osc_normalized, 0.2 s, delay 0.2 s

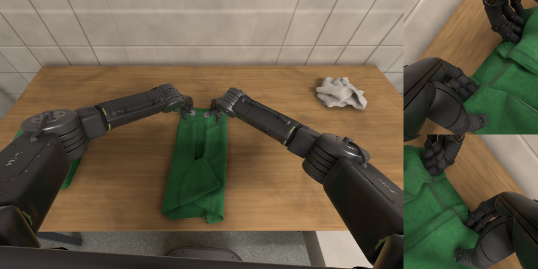R 629 -25 815, 1 1 -100, 96 27 1, 33, tips 13 18 104, 18 62 105, 4 65 105, -11 65 102, -23 66 92. L 635 91 815, 1 0 -100, -96 28 -1, 32, tips 12 -18 104, 17 -62 105, 3 -63 105, -11 -65 102, -23 -66 92. Base. Head 3 55. Camera 124 4 1410, 57 3 -82, 5 -100 0

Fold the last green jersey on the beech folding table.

[-0.008, -0.007, 0.001, 0.000, 0.000, 0.000, 0.41, 0.005, 0.114, -0.022, -0.001, -0.038, -0.011, 0.000, 0.004, -0.010, 0.000, -0.014, 0.000, 0.000, -0.022, 0.000, -0.010, 0.007, -0.006, 0.000, 0.000, 0.000, 0.08, -0.001, -0.023, -0.005, 0.000, 0.001, -0.006, 0.000, 0.000, 0.000, 0.000, 0.022, 0.000, 0.000, 0.018, 0.000, 0.000, 0.000, 0.000, 0.000, 0.000]
